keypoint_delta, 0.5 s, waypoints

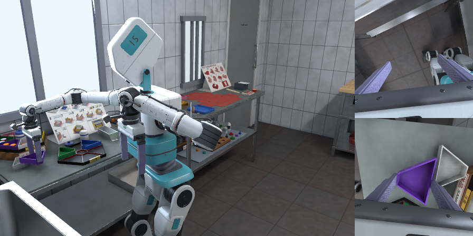R -754 695 1410, 0 100 0, -72 0 69, 90. L -170 520 996, 0 100 0, -58 0 82, 128. Base. Camera 1626, 0 32 95, 100 0 0

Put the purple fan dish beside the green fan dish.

R507475504503501511497501490 L500500500 B500500500
